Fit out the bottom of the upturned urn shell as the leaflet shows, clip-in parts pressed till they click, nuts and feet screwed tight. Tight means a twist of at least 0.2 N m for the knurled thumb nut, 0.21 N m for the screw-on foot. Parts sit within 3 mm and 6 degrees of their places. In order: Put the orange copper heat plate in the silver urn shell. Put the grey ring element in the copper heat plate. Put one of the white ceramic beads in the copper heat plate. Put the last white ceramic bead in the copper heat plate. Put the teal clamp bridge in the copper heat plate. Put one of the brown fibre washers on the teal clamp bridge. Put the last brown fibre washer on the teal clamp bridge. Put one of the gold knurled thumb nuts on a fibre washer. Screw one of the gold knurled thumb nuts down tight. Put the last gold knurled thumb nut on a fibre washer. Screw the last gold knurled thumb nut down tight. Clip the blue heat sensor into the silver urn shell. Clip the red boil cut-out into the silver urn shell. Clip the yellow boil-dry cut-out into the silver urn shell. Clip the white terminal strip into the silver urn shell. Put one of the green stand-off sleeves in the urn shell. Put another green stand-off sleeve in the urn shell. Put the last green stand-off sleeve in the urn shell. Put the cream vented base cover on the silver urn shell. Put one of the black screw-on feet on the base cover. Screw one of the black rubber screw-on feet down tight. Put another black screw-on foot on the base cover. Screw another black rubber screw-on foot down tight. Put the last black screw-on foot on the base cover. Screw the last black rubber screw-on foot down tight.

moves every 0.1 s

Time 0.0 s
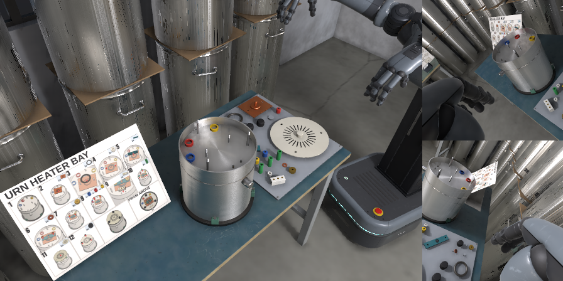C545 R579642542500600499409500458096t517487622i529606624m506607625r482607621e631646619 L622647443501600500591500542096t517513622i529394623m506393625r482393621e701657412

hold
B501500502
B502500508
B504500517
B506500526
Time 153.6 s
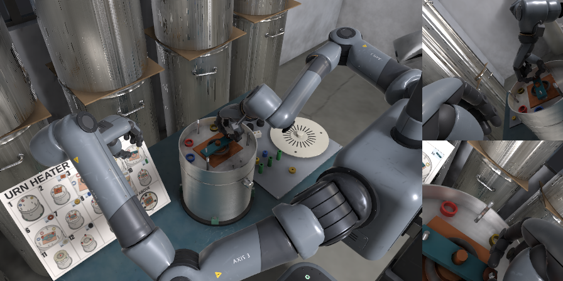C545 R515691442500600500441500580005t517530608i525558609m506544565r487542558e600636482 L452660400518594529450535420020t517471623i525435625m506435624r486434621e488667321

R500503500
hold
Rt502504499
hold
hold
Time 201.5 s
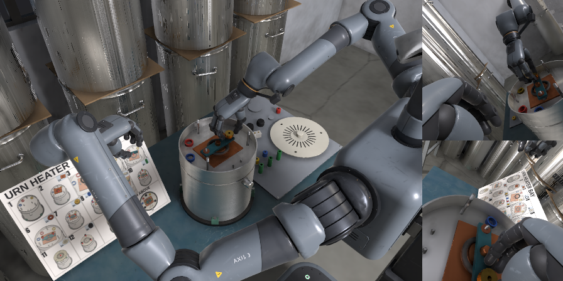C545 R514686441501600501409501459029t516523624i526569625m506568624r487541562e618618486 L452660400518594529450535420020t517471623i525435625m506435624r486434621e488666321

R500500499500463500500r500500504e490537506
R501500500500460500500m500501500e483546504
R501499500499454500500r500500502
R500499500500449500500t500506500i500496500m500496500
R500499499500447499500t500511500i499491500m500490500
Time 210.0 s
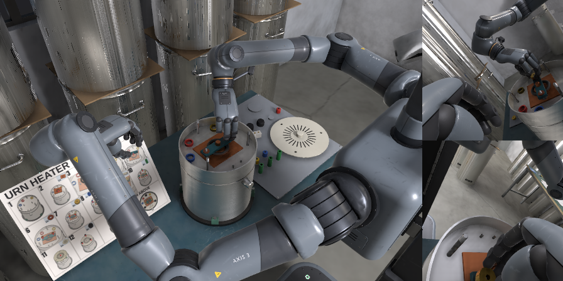C545 R515685441500600499508499400019t517526624i525563626m506561625r487541566e597639481 L452660400518594529450535420020t517471623i525435625m506435624r486434621e488667321

Rt500508497i500497498m500498498r500500498
Rt501513497i500497498m500498498r500500497
Ri500496499
R500500499501506500500i500495498m500497499r500500497
R500500499501527500500r500500497e522494513
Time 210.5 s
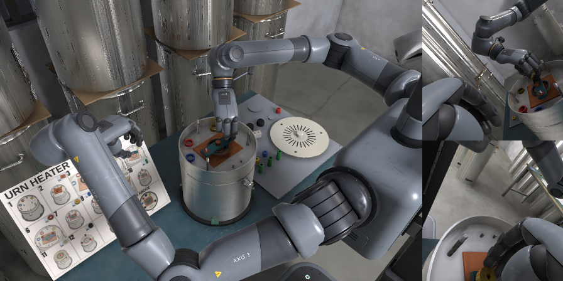C545 R515686441500600500504500400018t517528623i525564625m506560624r487541563e597639481 L452660401518594529450535420020t517471623i525435625m506435624r486434621e488667321

R500500499500546500500i500494498
R501501500500553500500m500499500r500500497e542483517
R501501500500552500500
R501500499500548500500e529469505
R501500499500543501500t504511497r500501498
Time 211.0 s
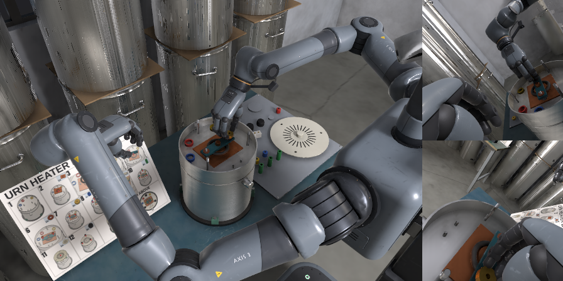C545 R514686441501600501424501435016t515528623i525563624m506559624r487541559e615628487 L452660400518594529450535420020t517471623i525435625m506435624r486434621e488667321

R500501499500541501500e511476498
R500500498500540501500
R500500498500539501500r500501498
R500501498500543500500
R500501498500550500500e478500494
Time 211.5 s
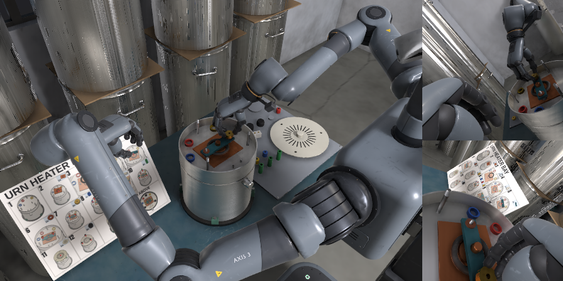C545 R515686442501600500400501508016t515528623i525563624m506559624r487542557e617623487 L452660401518594529450535420020t517471623i525435625m506435624r486434621e488666321

R499501498501554501500
R499500498501555501500e458497483
R498500498501555500500
R498500499501555500500t505510498e453499474
R498500499502536500500t503505499i500498500m500499500
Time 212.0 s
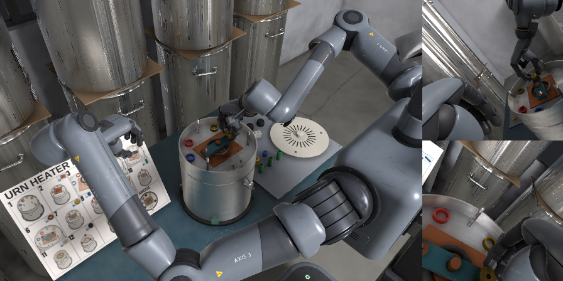C545 R515686441500600499456501590016t515528623i525563624m506559624r486542556e596622478 L453660400518594529450535420020t517471623i525435625m506435624r486434621e488666321

R497500499502507500500t501500500i500501500m500501500
R497500499500480500500t500499500i500501500
R498501500499460500500t500498500i500502500m500501500
R500500500500451500500t500498500i500502500m500501500e539500520
R500500499500448501500t500497500i500504500m500503500
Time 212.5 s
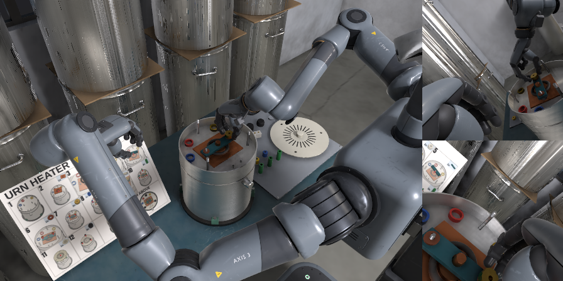C545 R515686441501600500424501564022t515525623i525565624m506562624r486542556e604622482 L452660400518594529450535420020t517471623i525435625m506435624r486434621e488666321

R500500499499447501500t501497500i500504500m500509500r500499504e540501515
R500500500499447500500t501497500m500509500r500499505
R500499500499452501500t501499500i500502500m500506500r500500507e521494504
R500498501498458501500t501501500m500501500r500499506
R500499501499462500500r500499505
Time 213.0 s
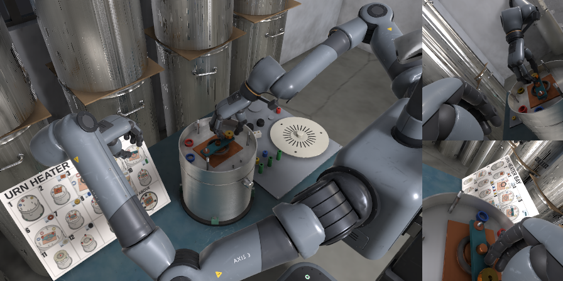C545 R515686441500600500403501477031t516522623i526569624m506571624r487541563e618620486 L452660400518594529450535420020t517471623i525435625m506435624r486434621e488667321

R499499500500463500500
R500500499500463500500i500501500e491522503
R500500500499461500500r500500501e485535503
R501500500499456499500
R501500499500450499500t500502500i500498500m500498500
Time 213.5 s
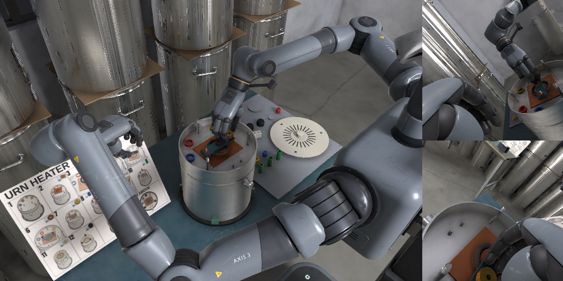C545 R515686441500600500444500417030t517523623i526570624m506570624r487540566e612632487 L452660401518594529450535420020t517471623i525435625m506435624r486434621e488666321

R500499499500447500500t500508500i499493500m500492500
R500499499500451500500t500511500i499489500m500489500e459512481
R500500499500469499500t500506500i499495500m500496500
Rt500502499i500503500m500502499r500500499
Rt501507498i500502499m500503499r500500497
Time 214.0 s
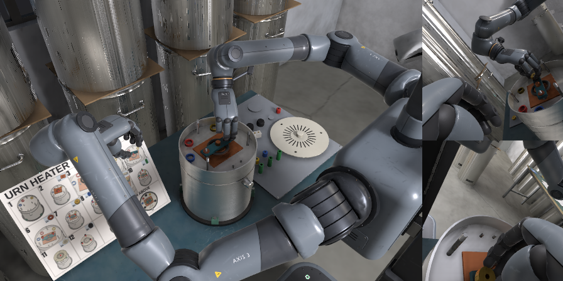C545 R515686441499600499508499400020t517527624i525565625m506563624r487540566e596638480 L452660400518594529450535420020t517471623i525435625m506435624r486434621e488666321

Rt501509497i500499499m500500499
R500500499501504499500m500499499r500500497
R500500499501523499500t501510497i500495499m500496499r500500497e519493510
R501500499501543500500
R502500499501552500500t501510498r500500497
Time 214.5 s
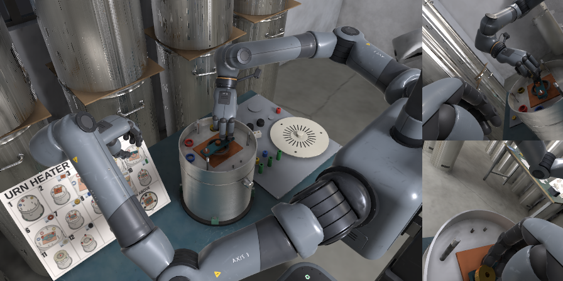C545 R514686441500600501475501403017t516529623i525564624m506561623r487540562e604635484 L452660401519594529450535420020t517471623i525435625m506435624r486434621e488667321

R502500499500553500500r500500497e539475512
R501500498500548501500t503509498e530466505
R501500498500543501500t504509498r500501497
R500500498499540500500
R500500497499539500500e505481496
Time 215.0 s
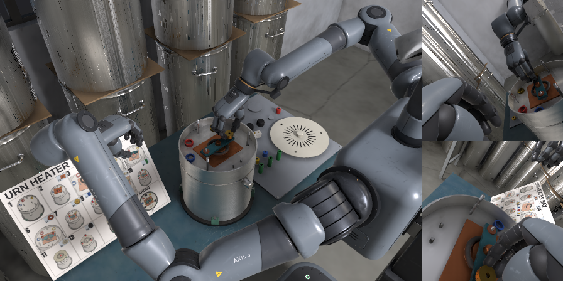C545 R515686442501600500409501457017t515529623i525564624m506560623r487541557e618622487 L452660401518594529450535420020t517471623i525435625m506435624r486434621e488666321

R500500497500538501500r500501499
R500500497501540501500
R499500497501547500500t505509498r500501499
R498500497501552501500e471497491
R498500497501555501500
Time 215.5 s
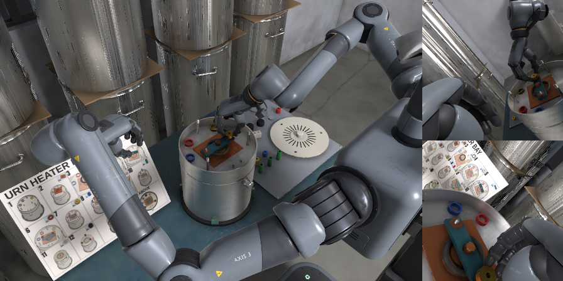C545 R515686442501600499408501539017t515529623i525564624m506560623r486543556e612619484 L453660401518594529450534420020t517471623i525435625m506435624r486434621e488666321

R497499498501556501500
R497499498501556500500e454497475
R497499499502546500500t503506499i500498500
R497499499502519501500t501502500i500499500
R497499500501491501500t500499500i500501500m500501500
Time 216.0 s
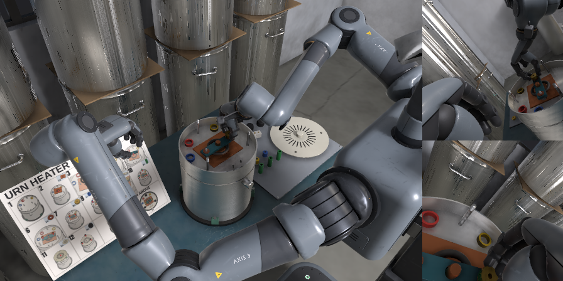C545 R515686441500600499464501593018t515528623i525564624m506562623r486543556e594618475 L452660400518594529450535420020t517471623i525435625m506435624r486434621e488666321

R498500501500468500500t500499500i500501500
R499500500500454500500t500499500i500503500m500501500e535501520
R500500500500448501500t500498500i500503500m500502500e542499520
R500500500499447501500m500503500
R501500501499448501500t500498499
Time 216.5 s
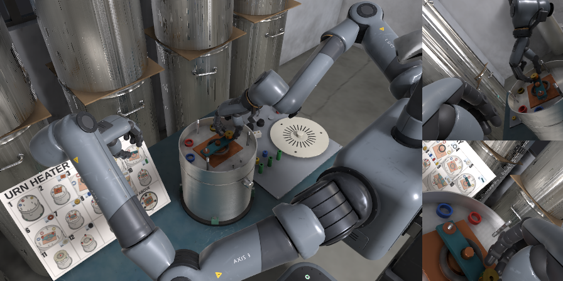C545 R514686441501600500407501537025t515524624i525567624m506564623r486543556e611619484 L452660400518594530450535420020t517471623i525435625m506435624r486434621e488666321

R501499501499450501500m500501500e526495506 L500500501
R500499501499456501500t500499500i500501500m500502500r500499503e514487500
R499498500499462501500t501500500i500502500m500503500r500499505
R499499500500464500500m500504501r500499505
R499499500500464500500t501500500r500499506e493521504 L500500499
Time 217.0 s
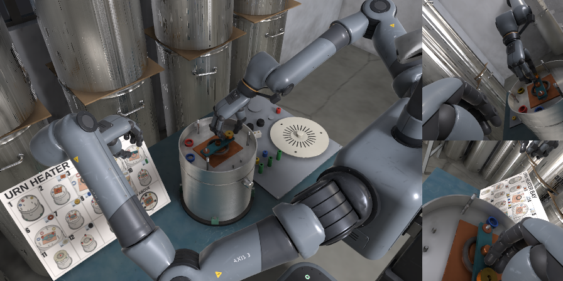C545 R515686441500600501410501457029t516523623i526569624m506568624r487541560e617616485 L452660400518594529450535420020t517471623i525435625m506435624r486434621e488666321

R500500499500463500500r500499505e489541507
R501501500499460500500r500499505e483546504
R501500500499454500500
R501500499500449500500t500499500i500497500m500496500
R500500499501447499500i499491500m500490500
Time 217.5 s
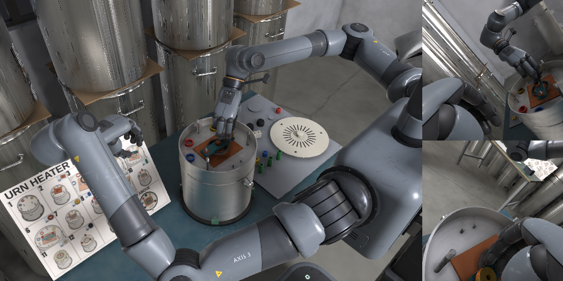C545 R515686441499600500469500405030t516523623i526569624m506569624r487540566e606636485 L452660401518594529450535420020t517471623i525435625m506435624r486434621e488666321

R500500500500457499500i499490500m500489500e463508481
R500499500500479499500t500503500i500501500m500501500 L500500500
R501499501501494499500t501509499i500501499m500502499r500500498
R502500501t501512499i500499499m500501499r500500497
Rt501511498i500497499m500497499
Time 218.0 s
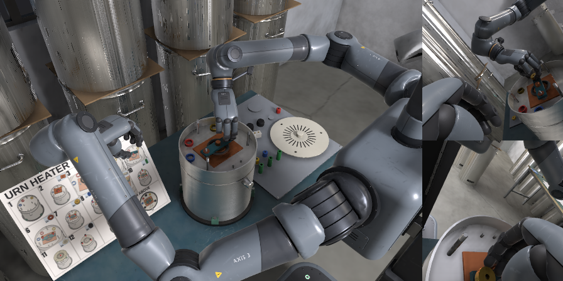C545 R515686441500600500508500400021t516527623i525565624m506564624r487540565e596638480 L452660400518594529450535420020t517471623i525435625m506435624r486434621e488666321

R500500499500509500500t502510498i500497499m500497499r500500497
R500500499501530500500t502510498i500495499m500497499r500500497
R501501499501547500500e540489519
R501501499500553500500r500500497
R500501499500552500500e537472510
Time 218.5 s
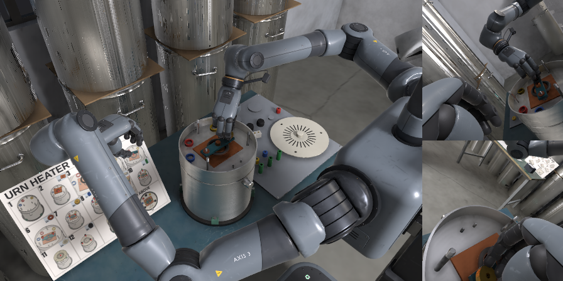C545 R515686441501600501450501413018t516528623i525564624m506560623r487540561e610633486 L453660401518594529450535420020t517471623i525435625m506435624r486434621e488666321

R500501499500546501500r500500497e527466503
R500501499500541501500r500501498
R500501499500540501500e511475497
R500501498500538500500
R499501498500538500500t503510498r500501499
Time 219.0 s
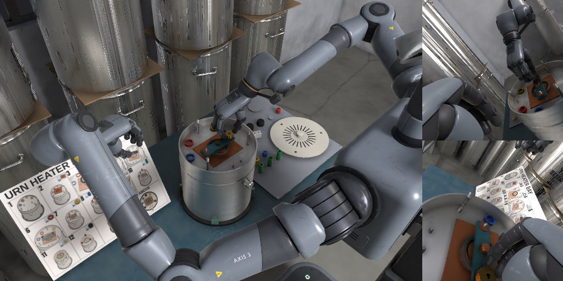C545 R515686441501600500403501475018t515528623i525564624m506560623r487541558e618619486 L453660400518594529450535420020t517471623i525435625m506435624r486434621e488666321

R499501498500542501500
R499501499500549501500e480502495
R498501499501553500500
R498501499501554500500e459496483
R498500499501555500500
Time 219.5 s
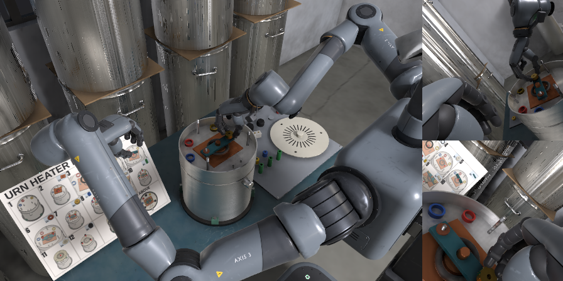C545 R515686441500600499422501562018t515528623i525563624m506561623r487542557e606619482 L453660400518594529450535420020t517471623i525435625m506435624r486434621e488666321

R498500500502556500500
R498500500502539500500t502505499i500499500m500499500e466500479
R498500500502510500500t501500500i500501500m500499500
R499501500501482500500t500499500m500500499
R499501500500461500500t500498500i500502500m500501500
